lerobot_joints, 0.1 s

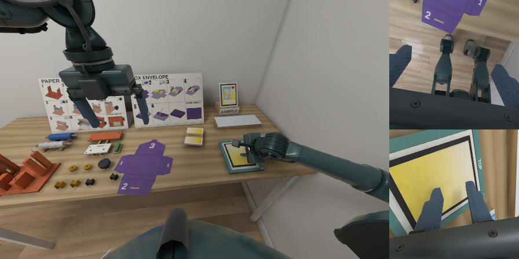R joints 36 63 -53 124 -146 68 -32, 476 -268 55, 61 1 -79, 79 -1 61, 32. L joints 134 37 -110 107 -55 89 -117, 392 142 313, 0 0 -100, 0 -100 0, 110. Torso joints 404. Base. Camera 114 -10 501, 76 -9 -64, -11 -99 0
{"right_j1.pos": 36.4, "right_j2.pos": 63.1, "right_j3.pos": -53.0, "right_j4.pos": 123.6, "right_j5.pos": -146.0, "right_j6.pos": 68.3, "right_j7.pos": -31.6, "right_grip.pos": 29, "left_j1.pos": 134.5, "left_j2.pos": 37.2, "left_j3.pos": -110.4, "left_j4.pos": 106.6, "left_j5.pos": -54.7, "left_j6.pos": 89.0, "left_j7.pos": -117.3, "left_grip.pos": 100, "t1.pos": 404.0, "forward.pos": 0.0, "left.pos": 0.0, "turn_left.pos": 0.0}

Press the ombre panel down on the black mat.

{"right_j1.pos": 38.0, "right_j2.pos": 60.0, "right_j3.pos": -53.2, "right_j4.pos": 118.6, "right_j5.pos": -145.7, "right_j6.pos": 67.7, "right_j7.pos": -34.2, "right_grip.pos": 29, "left_j1.pos": 134.5, "left_j2.pos": 37.2, "left_j3.pos": -110.4, "left_j4.pos": 106.6, "left_j5.pos": -54.7, "left_j6.pos": 89.0, "left_j7.pos": -117.3, "left_grip.pos": 100, "t1.pos": 404.0, "forward.pos": -0.2, "left.pos": -0.2, "turn_left.pos": 0.0}
